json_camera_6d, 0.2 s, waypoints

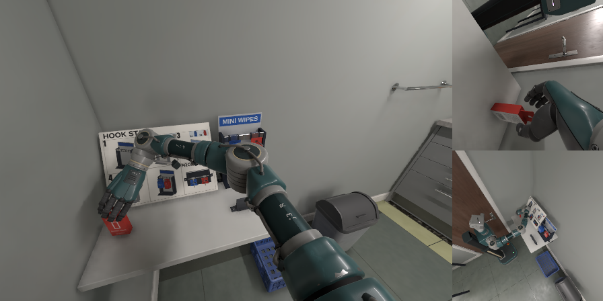R -323 179 490, -57 75 34, 15 50 -85, 47, tips 15 16 124, 21 78 125, 4 78 125, -13 79 122, -27 81 109. Base. Head -24 30. Camera 510, 0 -86 -50
{"arm": {"position": [-0.323, 0.179, 0.490], "rotation": [0.810, 0.436, 0.392, 0.145, 0.498, -0.855], "gripper": 0.047, "thumb": [0.015, 0.016, 0.124], "index": [0.021, 0.078, 0.125], "middle": [0.004, 0.078, 0.125], "ring": [-0.013, 0.079, 0.122], "little": [-0.027, 0.081, 0.109]}, "base": [0.000, 0.000, 0.000], "head": [-0.420, 0.525]}

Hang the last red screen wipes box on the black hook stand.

{"arm": {"position": [-0.342, 0.204, 0.504], "rotation": [0.809, 0.433, 0.397, 0.148, 0.503, -0.851], "gripper": 0.046, "thumb": [0.015, 0.016, 0.124], "index": [0.021, 0.078, 0.125], "middle": [0.004, 0.078, 0.125], "ring": [-0.013, 0.079, 0.122], "little": [-0.027, 0.081, 0.109]}, "base": [0.000, 0.000, 0.000], "head": [-0.418, 0.527]}
